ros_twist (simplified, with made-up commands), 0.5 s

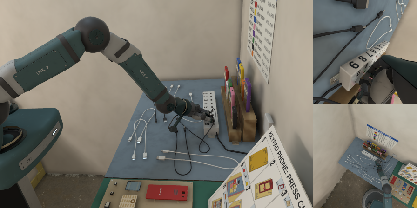R 658 402 53, 90 -8 -43, -3 97 -24, 3, tips 15 34 106, 18 59 109, 7 45 63. Base. Camera 619 -487 606, -19 87 -46, 98 15 -11

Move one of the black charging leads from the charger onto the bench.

twist: {linear: {x: 0.000, y: 0.000, z: 0.023}, angular: {x: 0.00, y: 0.00, z: 0.00}}
gripper: {position: 0.000}
thumb: {thumb_x: 0.000, thumb_y: 0.000, thumb_z: 0.000}
index: {index_x: 0.000, index_y: 0.000, index_z: 0.000}
middle: {middle_x: 0.000, middle_y: 0.000, middle_z: 0.000}
cmd_vel: {linear: {x: 0.000, y: 0.000}, angular: {z: 0.000}}
